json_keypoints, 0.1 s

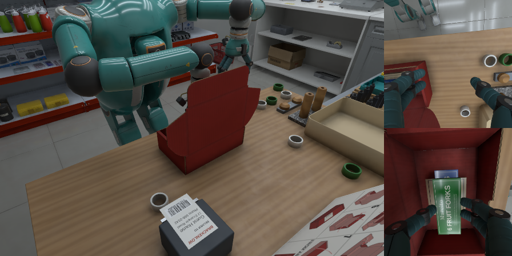R 473 -79 886, 1 0 -100, -99 17 -1, 40, tips 0 -28 145, 12 28 146, -12 28 146. L 440 146 973, 1 0 -100, 34 94 0, 79, tips 0 48 146, 12 -48 147, -12 -47 147. Base. Camera 904 -562 1335, -57 58 -58, 72 69 -2
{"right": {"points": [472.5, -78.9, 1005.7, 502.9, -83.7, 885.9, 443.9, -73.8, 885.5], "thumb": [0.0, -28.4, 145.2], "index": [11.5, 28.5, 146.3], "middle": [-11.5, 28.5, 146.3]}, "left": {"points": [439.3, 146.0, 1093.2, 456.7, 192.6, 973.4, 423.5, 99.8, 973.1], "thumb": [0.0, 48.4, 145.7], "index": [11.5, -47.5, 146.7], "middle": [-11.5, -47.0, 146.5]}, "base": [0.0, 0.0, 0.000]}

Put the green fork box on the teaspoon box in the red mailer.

{"right": {"points": [473.2, -79.4, 983.7, 496.4, -82.9, 863.9, 452.2, -75.4, 863.5], "thumb": [0.0, -14.6, 141.2], "index": [11.5, 18.6, 143.9], "middle": [-11.5, 19.5, 143.8]}, "left": {"points": [439.3, 145.9, 1093.3, 456.7, 192.8, 973.5, 423.4, 99.4, 973.1], "thumb": [0.0, 48.7, 145.7], "index": [11.5, -47.2, 146.7], "middle": [-11.5, -46.7, 146.5]}, "base": [-0.2, 0.2, 0.000]}
